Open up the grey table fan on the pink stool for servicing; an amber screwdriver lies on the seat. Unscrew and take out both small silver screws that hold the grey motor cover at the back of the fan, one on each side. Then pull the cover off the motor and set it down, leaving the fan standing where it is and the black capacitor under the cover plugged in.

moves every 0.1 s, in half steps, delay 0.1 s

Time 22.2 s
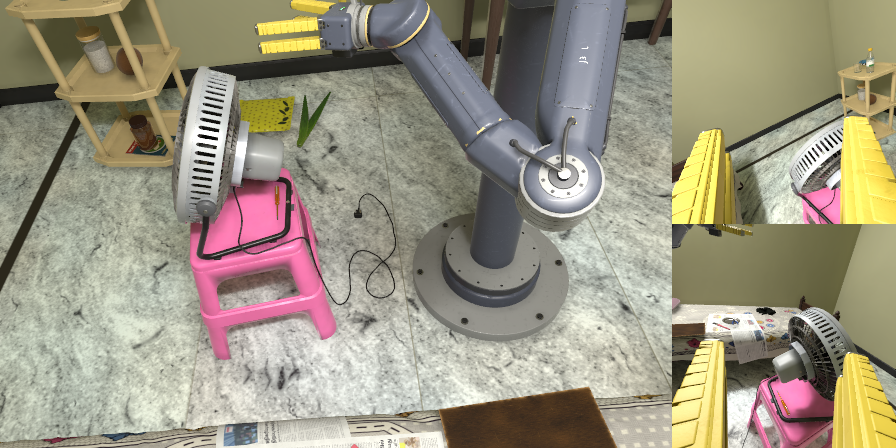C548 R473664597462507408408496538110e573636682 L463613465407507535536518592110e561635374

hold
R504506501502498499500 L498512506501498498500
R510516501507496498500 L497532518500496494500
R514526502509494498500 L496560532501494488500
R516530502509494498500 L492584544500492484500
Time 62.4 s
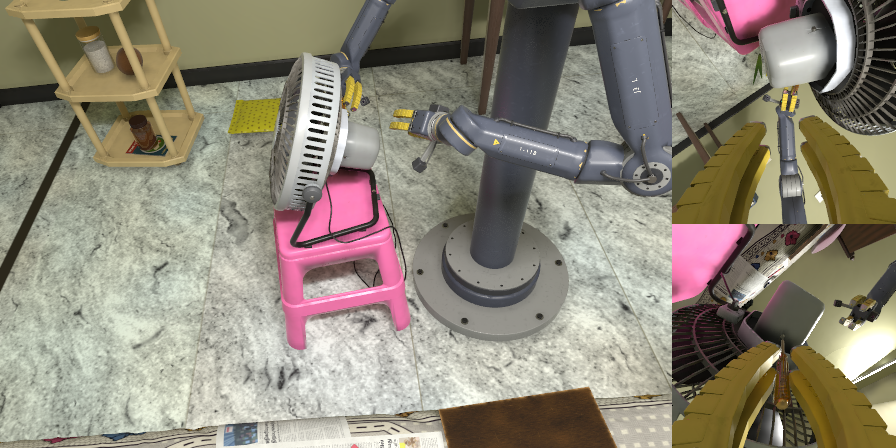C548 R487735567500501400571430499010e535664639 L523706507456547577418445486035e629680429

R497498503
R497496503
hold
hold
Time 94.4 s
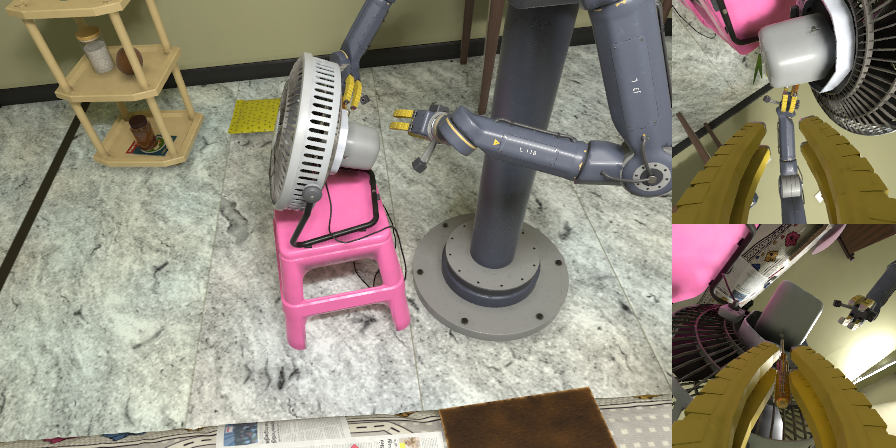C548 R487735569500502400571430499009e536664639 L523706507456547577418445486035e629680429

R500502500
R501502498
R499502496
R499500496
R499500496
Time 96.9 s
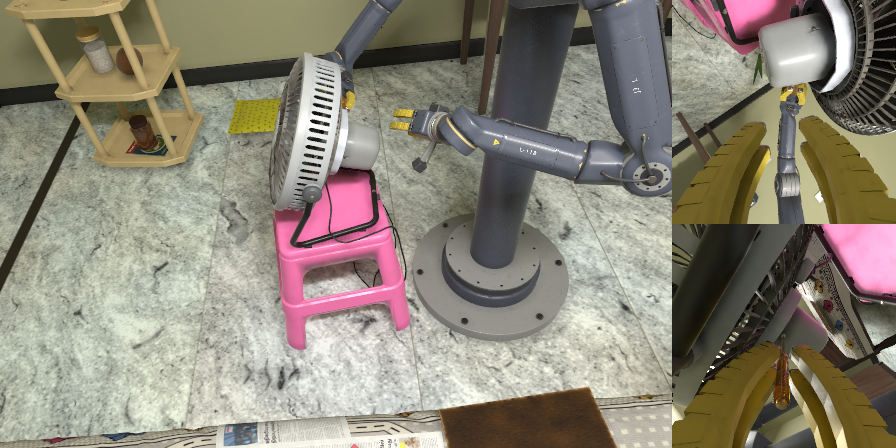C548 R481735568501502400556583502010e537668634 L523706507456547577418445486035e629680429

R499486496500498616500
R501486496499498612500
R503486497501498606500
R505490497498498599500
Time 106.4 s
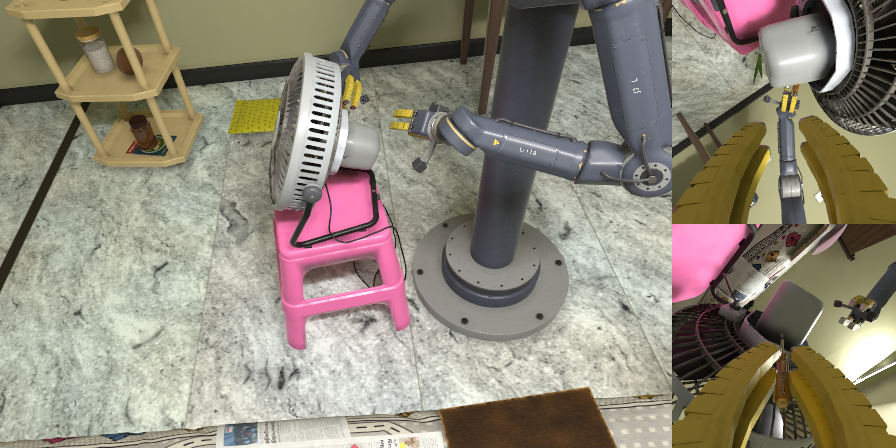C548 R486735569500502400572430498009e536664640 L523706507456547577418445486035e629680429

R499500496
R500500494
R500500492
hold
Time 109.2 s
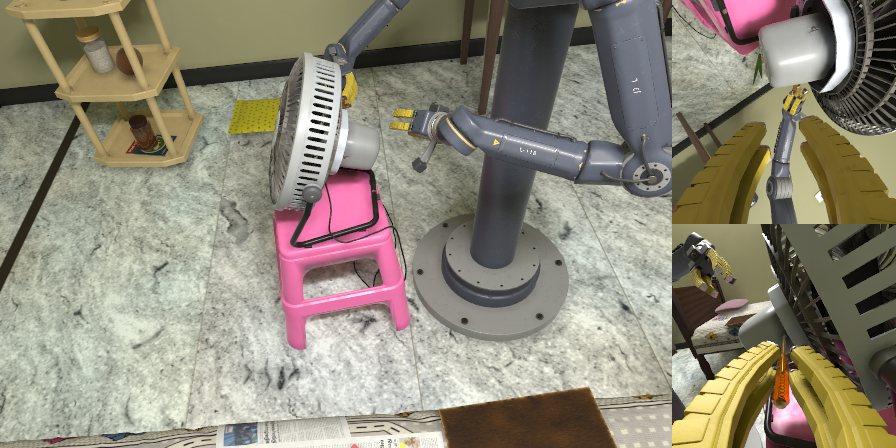C548 R483730568500503400402519500010e547671639 L523706507456547577418445486035e629680429

R501500498499500496500
R496500499499500481500
R498500499499500487500
R499500502
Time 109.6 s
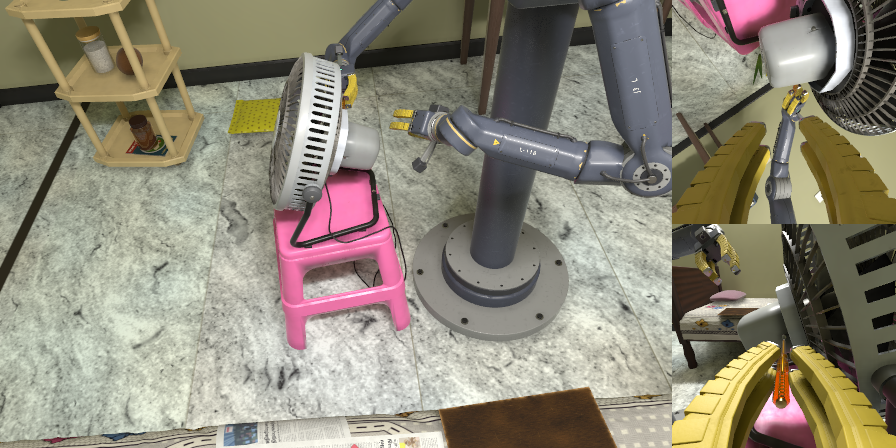C548 R484729568500503400400509500009e547671639 L523706507456547577418445486035e629680429

R501500504
R500500506
R500500508
R501500513
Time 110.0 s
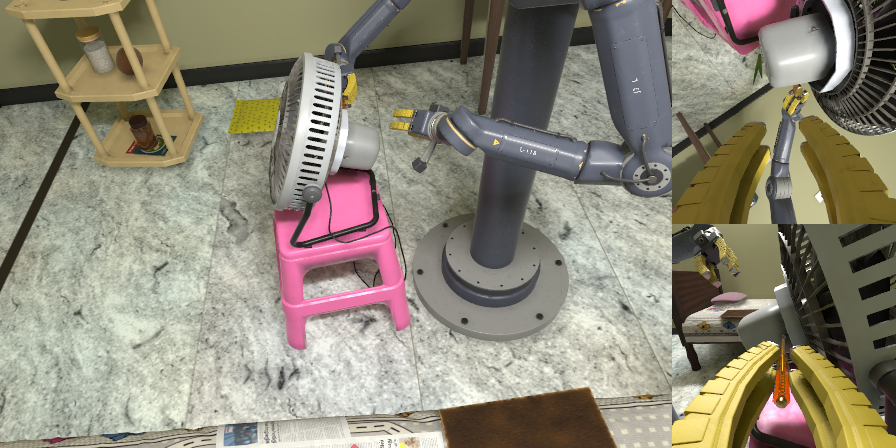C548 R483729569501503400401511500009e547671639 L523706507456547577418445486035e629680429

R500500515
R499500510
hold
R500500500
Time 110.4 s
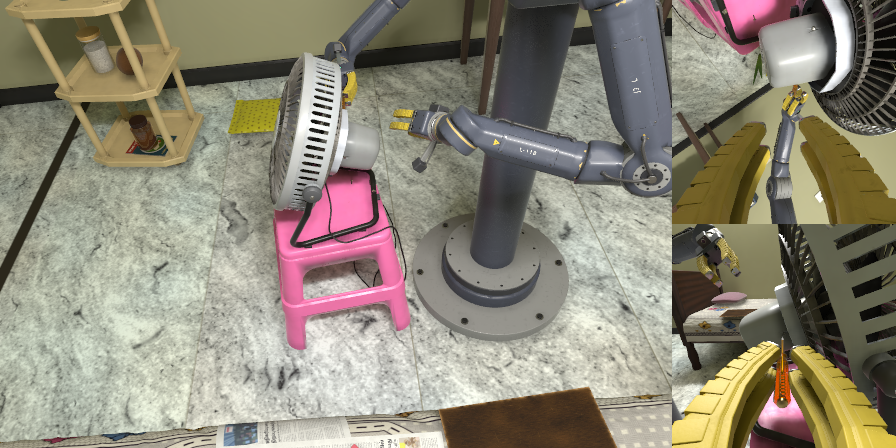C548 R483729571501503400401511500009e547670640 L523706507456547577418445486035e629680429

hold
hold
hold
hold
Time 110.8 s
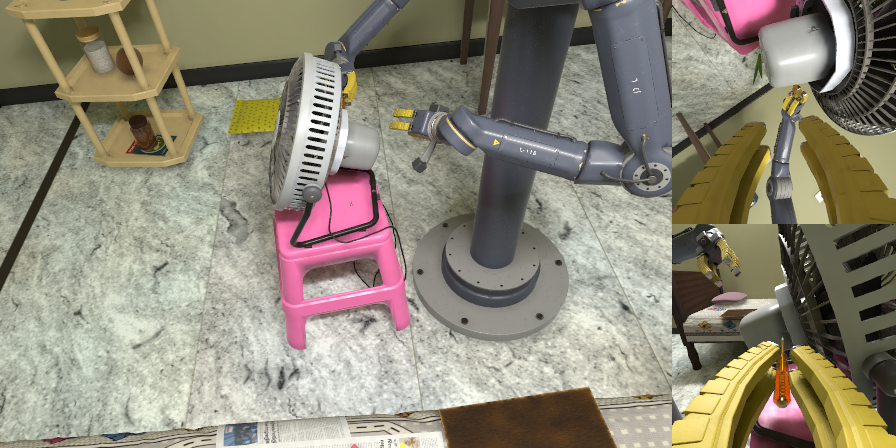C548 R483729571501503400401511500009e547670640 L523706507456547577418445486035e629680429

hold
hold
hold
Re492490508
Re482482512
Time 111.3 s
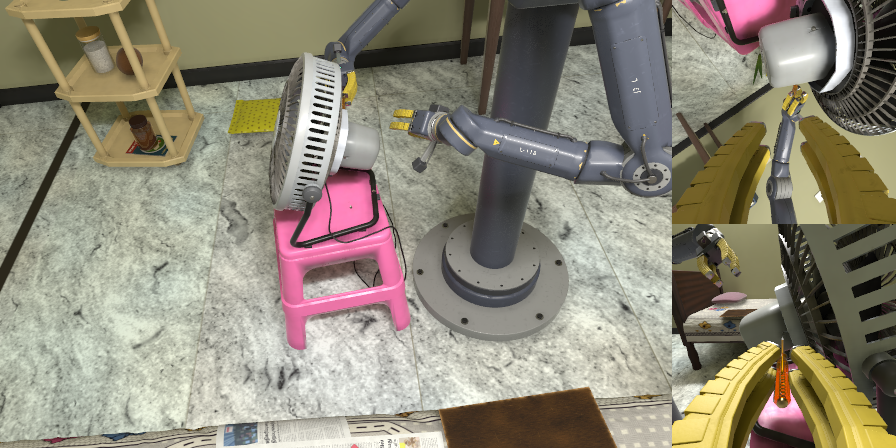C548 R483729571501503400401511500009e547670640 L523706507456547577418445486035e629680429

Re477478515
Re478480513
Re477480510
Re477480508
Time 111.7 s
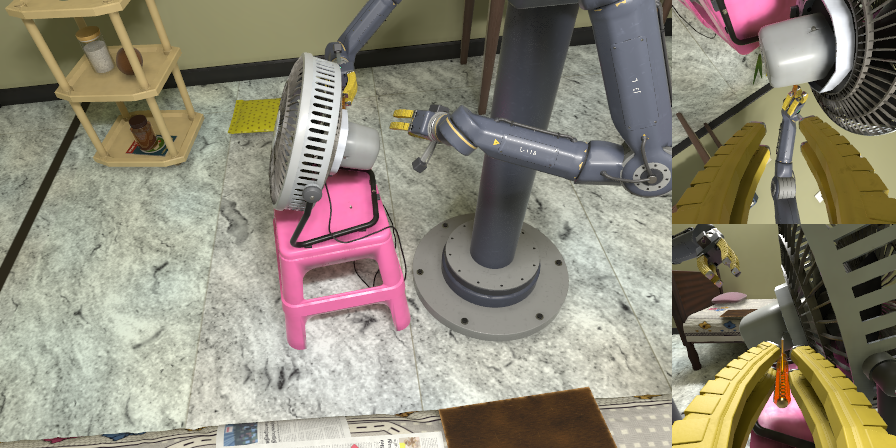C548 R483729571501503400401511500009e543667643 L523706507456547577418445486035e629680429

Re475480508
Re476480506
R507500504
R524496513
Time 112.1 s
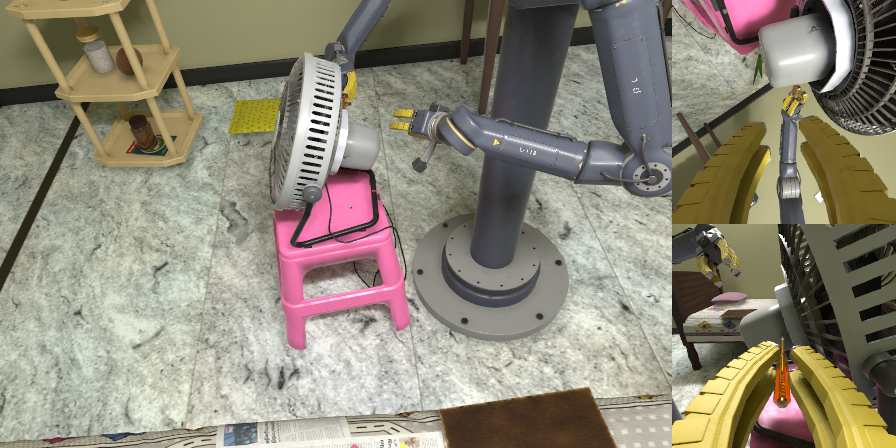C548 R484729571501503400401511500009e538663644 L523706507456547577418445486035e629680429

R548490521502500501500
R571476521511502507500
R583464516517502515500e567442605
R583452506525500521500
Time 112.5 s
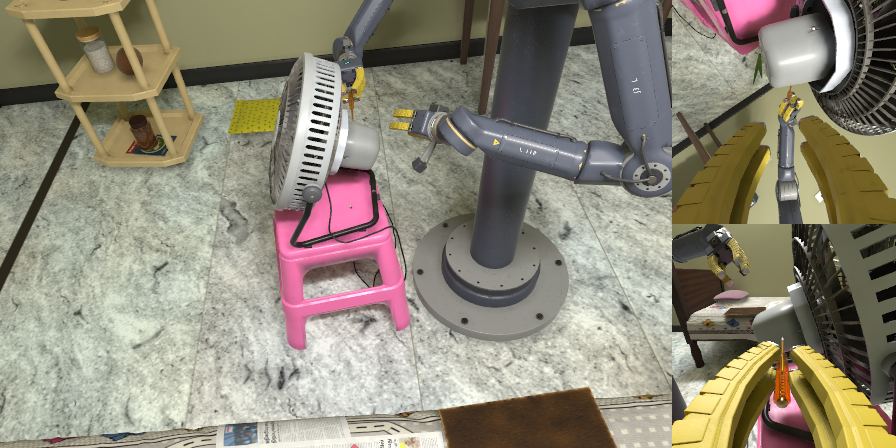C548 R492727574500506400400509501009e545659654 L523706507456547577418445486035e629680429

R580446495531500525500
R581440491533502530500
R586438490535502532500
R577440475535502530500e528418559
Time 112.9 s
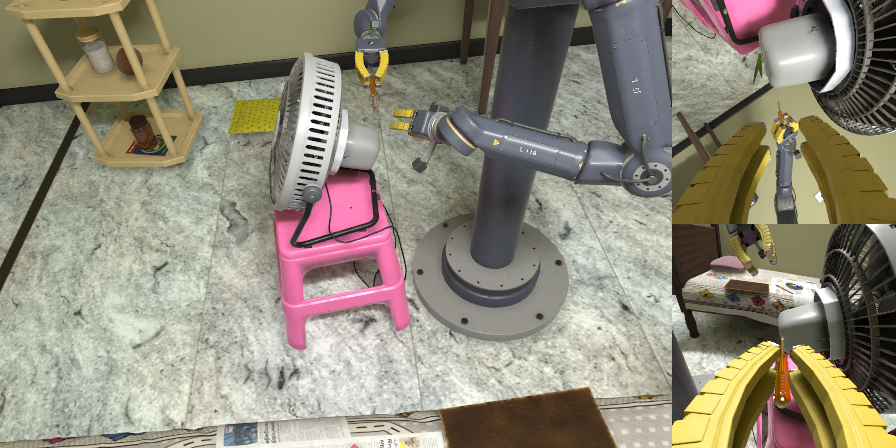C548 R509717574495526404400492503009e558643674 L523706507456547577418445486035e629680429

R560446454534502528500e487428534
R538460444529500524500
R517474443520500518500
R505482441515500514500
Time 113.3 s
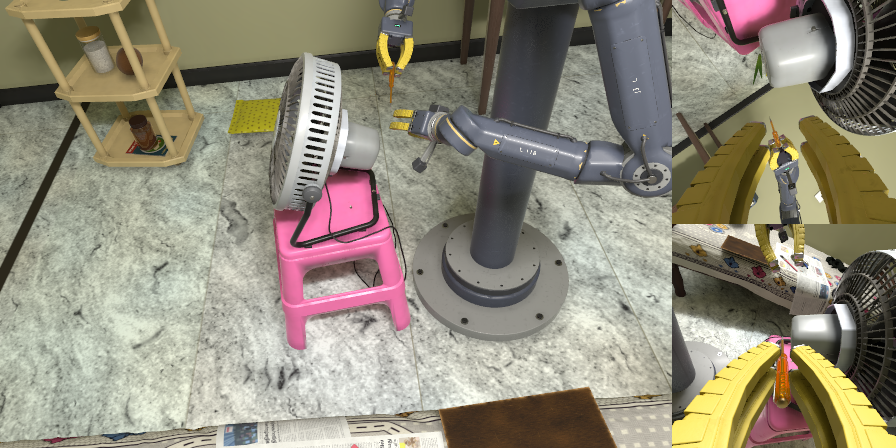C548 R522706566486547413404472500009e558629682 L523706507456547577418445486035e629680429

R503486443513502512500e402482463
R504486431517502515500e396494447
R507484413522502518500e394518426
R509480397528502520500e390536400
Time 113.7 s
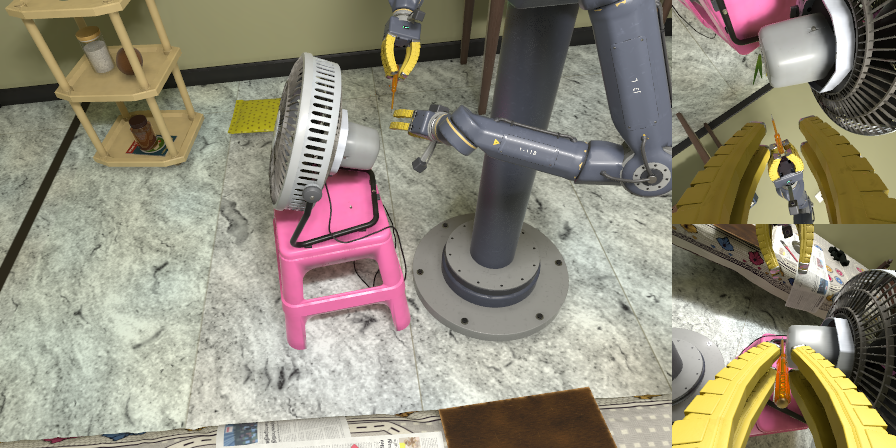C548 R523703553480554418407462498009e538625675 L523706507456547577418445487035e629680429

R510478393530502520500e393552380
R508482392527502522500
R503490395525502521500
R496502414519502515500
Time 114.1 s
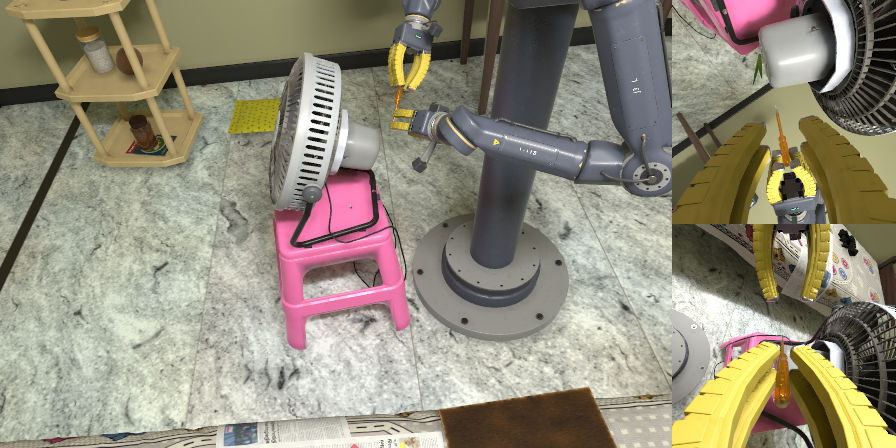C548 R525699532471565430414450490009e517635652 L523706507456547577418445486035e629680429

R488516437510502509500
R487520465
R493512486
hold
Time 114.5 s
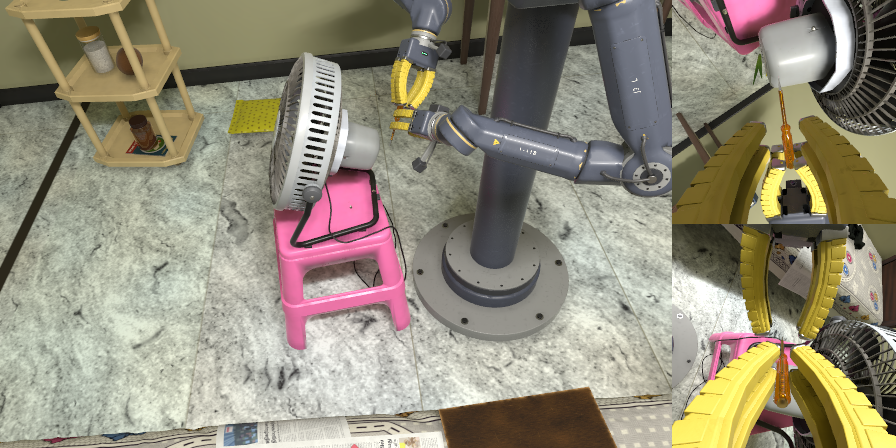C548 R524701518465568436417445486009e509643633 L523706507456547577418445486035e629680429

hold
hold
L497504505
L493506512
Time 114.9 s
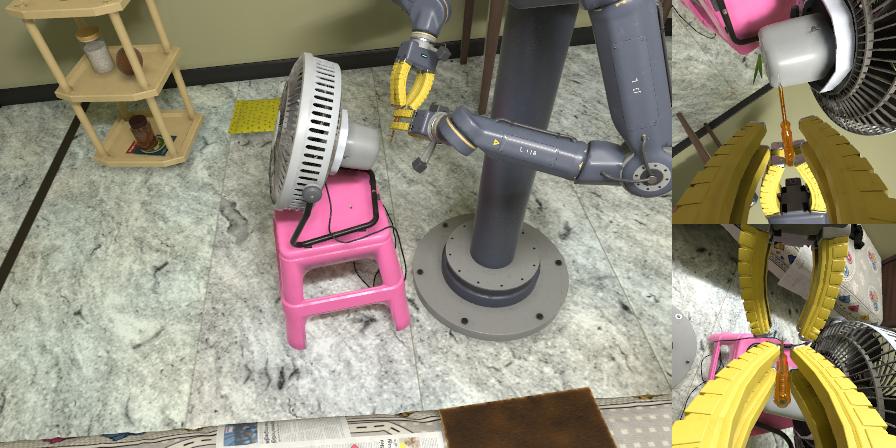C548 R523701517465568436418445486009e509643633 L523706507456547577418445486035e629680429

L489510520500498500500
L486514523
L484516527
L484512527
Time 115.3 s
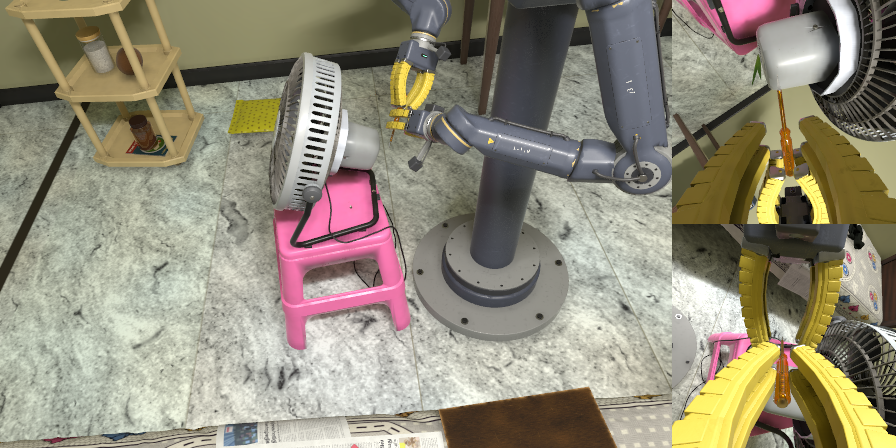C548 R523701518465568436418445486009e509643633 L521708511455547576418445486035e627682433

L488510522e490512528
L491508516
L495506509
hold
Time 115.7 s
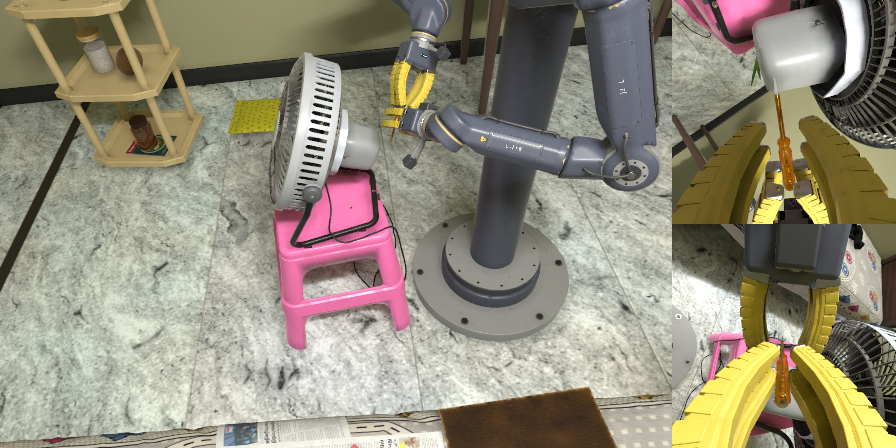C548 R523701518465568436418445486009e509643633 L518710515455547576418445486035e625685438

L500500500
L500500500500500500465
hold
L500500500
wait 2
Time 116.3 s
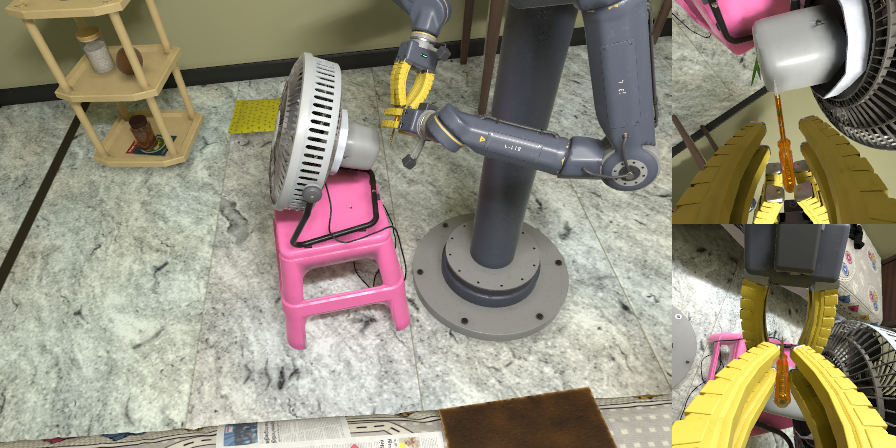C548 R523701518465568436418445486009e509643633 L518710515455547576418445486032e625685438

hold
hold
hold
hold
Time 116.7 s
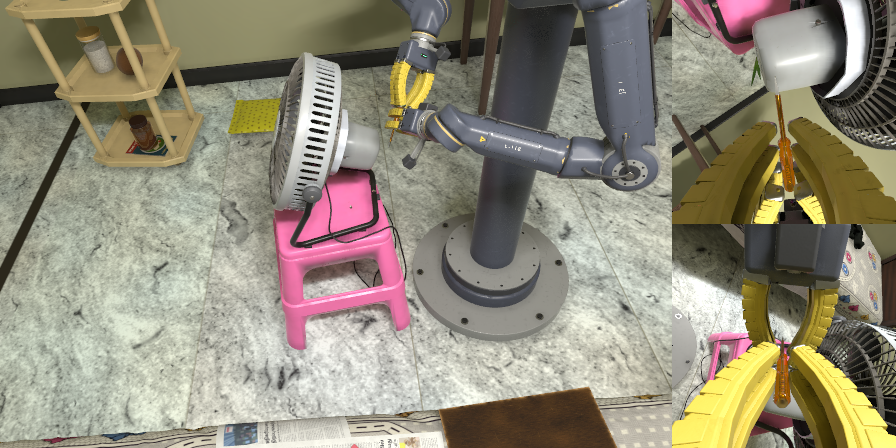C548 R523701518465568436418445486009e509643633 L518710515455547576418445486011e625685438

hold
R501498498500500500524
hold
hold
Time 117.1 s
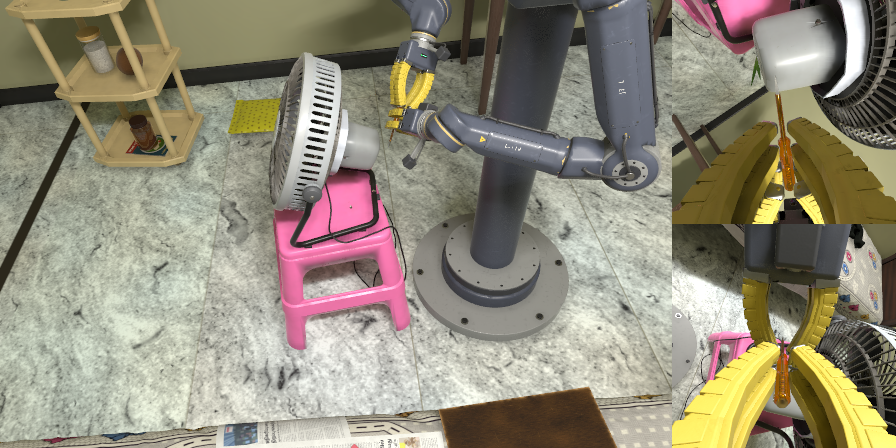C548 R523701518465568436418445486009e509643633 L518710515455546577418445486010e625685438

hold
hold
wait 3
R501498502
R508484517
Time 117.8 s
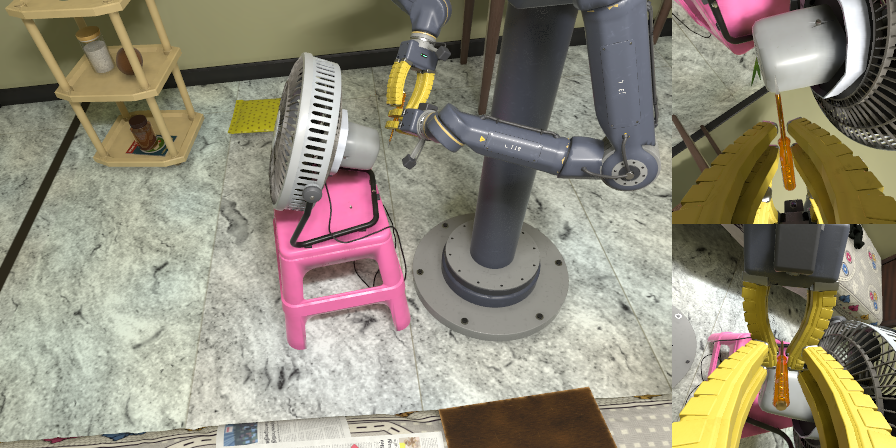C548 R523701517465568436418445486034e509643632 L518710515455547576418445486010e625685438

R517468536
R520460563498500493500
R516464585494502484500
R503484604491504473500
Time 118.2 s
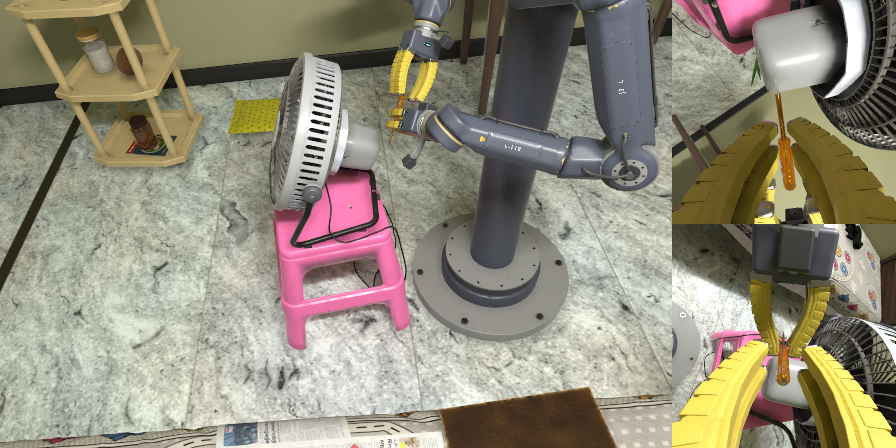C548 R526696524466569435417446487034e511640640 L518710515455547576418445486010e625685438

R491510611488504466500
R476542603488504466500
R470566589490504468500
R463584577491502473500
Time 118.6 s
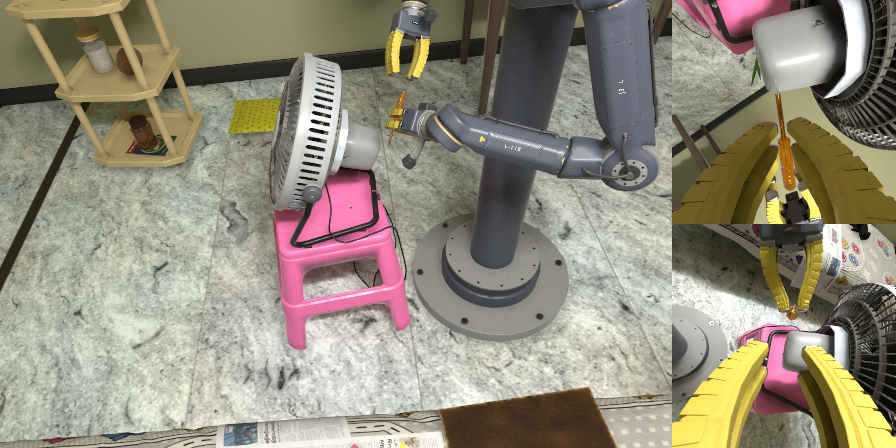C548 R525697546478569431407464493034e521622664 L518710515455547576418445486010e625685438

R459592574492502475500
R460596570492502475500
R461596568492504475500
R461594568492504477500
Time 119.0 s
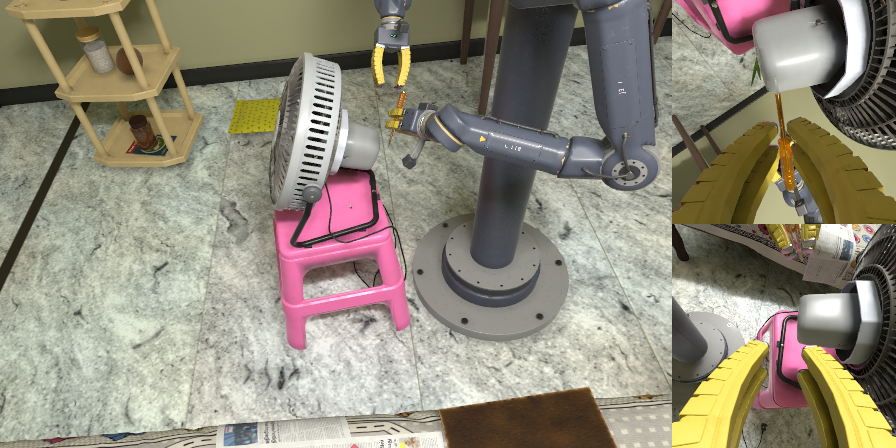C548 R517715561490568427402481496034e527620670 L518710515455547576418445486010e625685438

R464590565494504478500
R469574554494502482500e504534485
R477556539497502487500e506532487
R490530522
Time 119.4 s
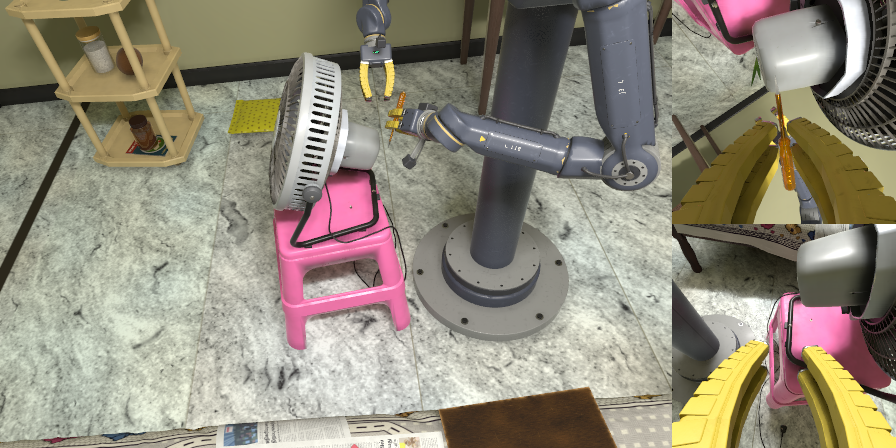C548 R509733574499565424400497499034e528626668 L518710515455547576418445486010e625685438

R496510507501500498500
R498500499500500500500
hold
hold
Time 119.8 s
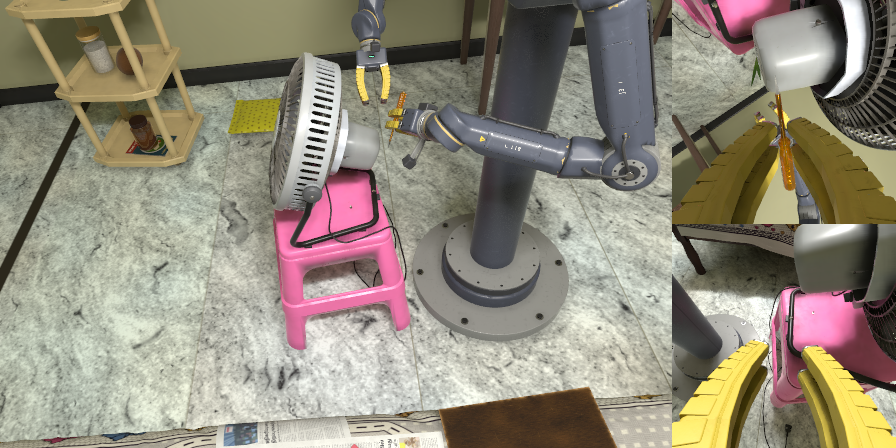C548 R508737577501564423400500499034e529629667 L518710515455547576418445486010e625685438

Le479492453
Le456482409
Le438474390
Le432470397
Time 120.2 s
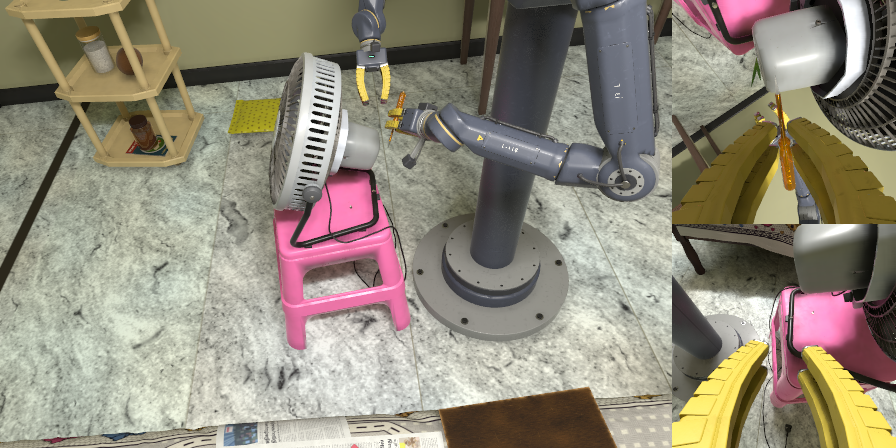C548 R508737577500564423400500499034e529629667 L518710515455547576418445486010e621684430

Le432470407
Le431468419
Le430468429
Le432470438
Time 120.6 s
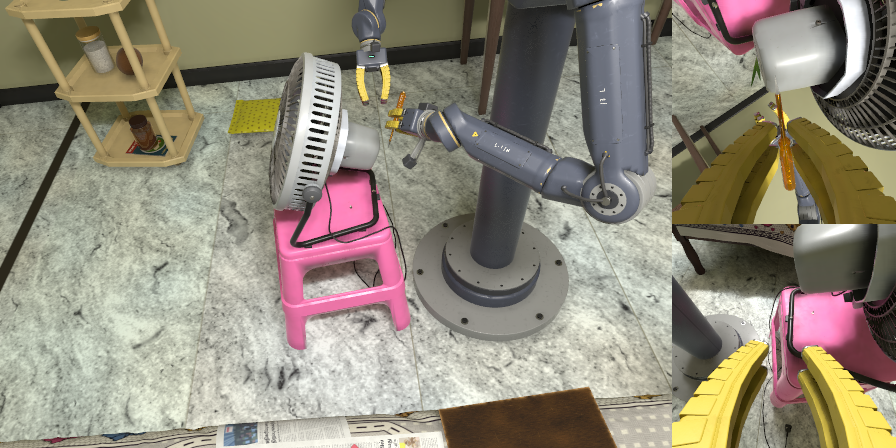C548 R508737577500564423400500499034e529629667 L518710515455547576418445486010e608678411

Le433470447
Le437472456
Le438472461
Le440474467
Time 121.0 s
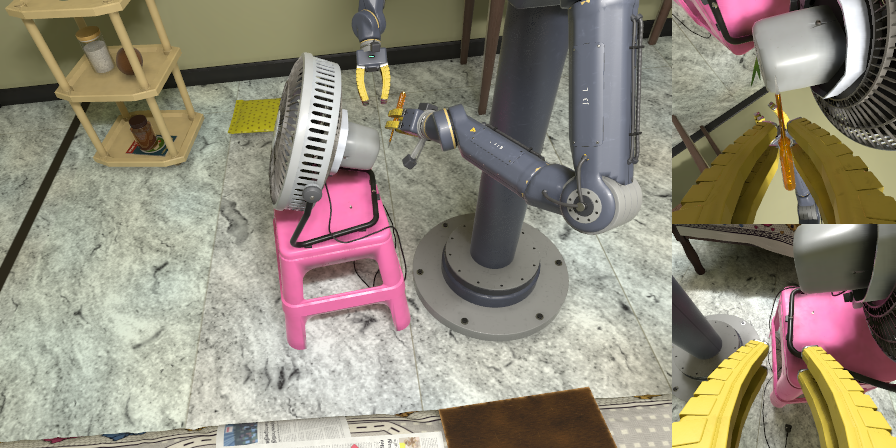C548 R508737577500564423400500499034e529629667 L518710515455547576418445485010e595672401

Le444474470
Le445474475
Le446476479
Le447476482
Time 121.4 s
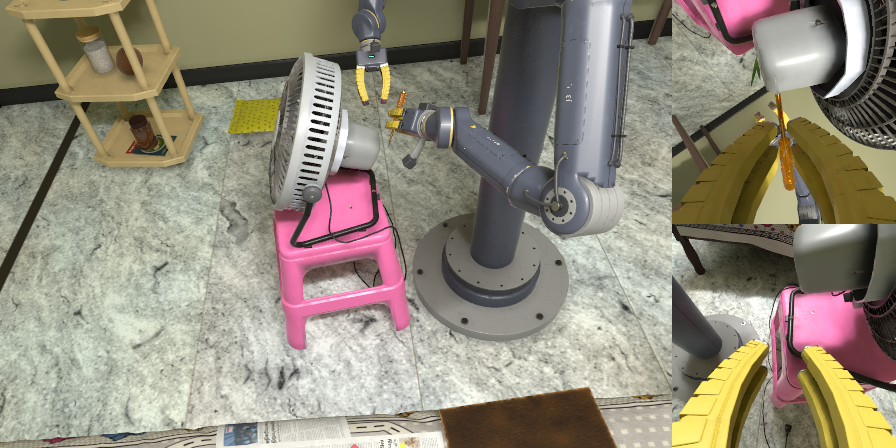C548 R508737577500564423400500499034e529629667 L518710515455547576418445486010e583667395

Le446476484
Le446474485
Le445474487
Le445474489
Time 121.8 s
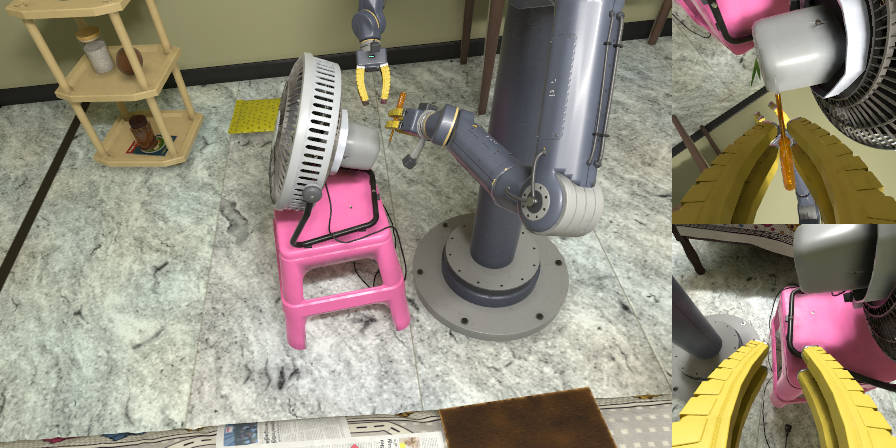C548 R508737577500564423400500499034e529629667 L518710515455547576418444486010e573662391

Le444474491
hold
hold
hold
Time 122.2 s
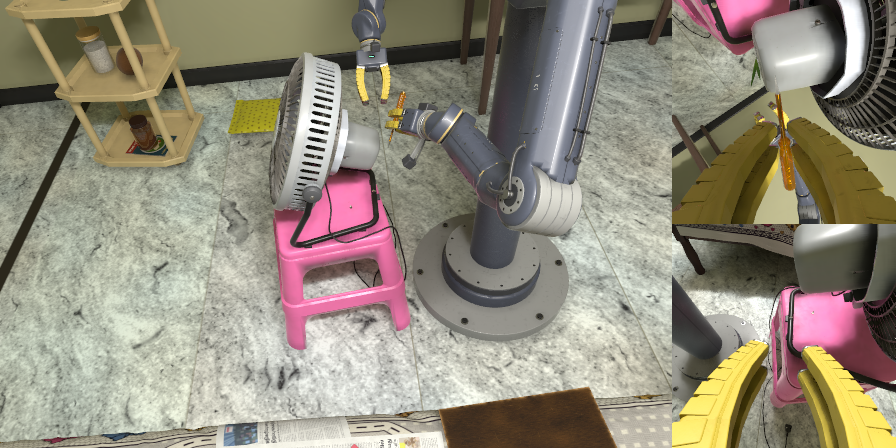C548 R508737577500564423400500499034e529629667 L518710515455547576418445486010e563657390

hold
L500504492495508511500
L499510481489518524500
L498518470481530538500
L497524464476540550500
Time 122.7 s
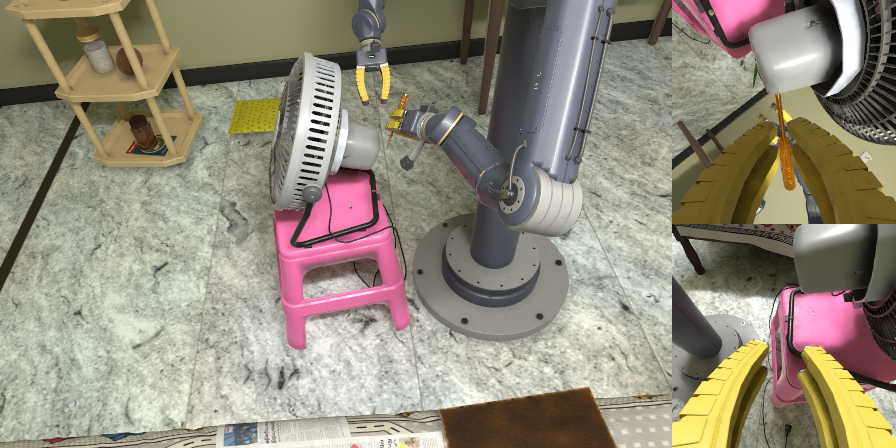C548 R508737577500564423400500499034e529629667 L518711513456546577422438492010e563656388

L499528458475544555500
L499528456475544555500
L499526456475544555500
L497526458475544555500
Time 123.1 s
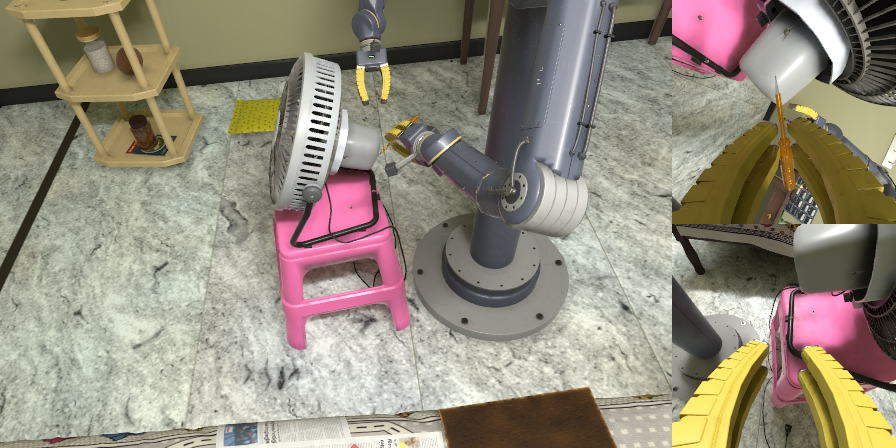C548 R508737577500564423400500499034e529629667 L518716505462544581453415524010e562650384

L497528458474544557500
L497526458474544557500
L499526456473544555500
L497528458473542555500
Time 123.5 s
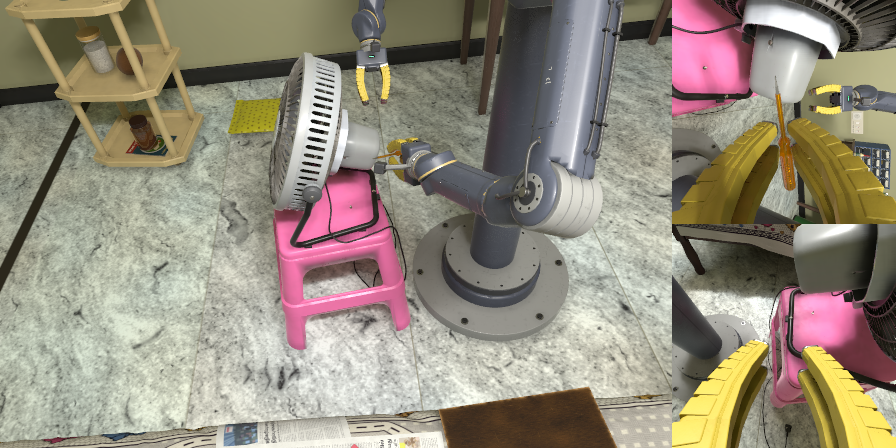C548 R508737577500564423400500499034e529629667 L517722497471546584501412548010e566649381

L488536468475542555500e527518507
L481546478475544555500e514528518
L466558495474544557500e487536532
L450566507474544557500e465540545
